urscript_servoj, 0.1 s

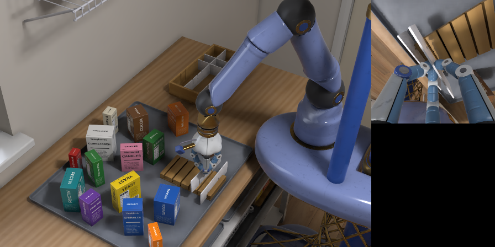R joints -68 24 -20 125 15 33 98, 292 286 84, 0 1 -100, 50 -87 0, 0, tips 0 -6 146, 9 6 147, -6 3 145. Torso joints 573. Base. Camera -265 1335 1273, 39 -65 -65, -85 -52 1
servoj([-1.1861, 0.4148, -0.3419, 2.1859, 0.2570, 0.5699, 1.7060])
rq_move(255)
set_thumb([0.000, -0.006, 0.146])
set_index([0.009, 0.006, 0.147])
set_middle([-0.006, 0.003, 0.145])
set_torso([0.573])
set_base([0.000, 0.000, 0.0000])

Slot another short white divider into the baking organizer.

servoj([-1.1954, 0.3900, -0.3546, 2.1829, 0.2407, 0.5968, 1.7176])
set_thumb([0.000, 0.005, 0.139])
set_index([-0.009, -0.004, 0.135])
set_middle([0.008, -0.004, 0.136])
set_base([0.000, 0.000, -0.0001])
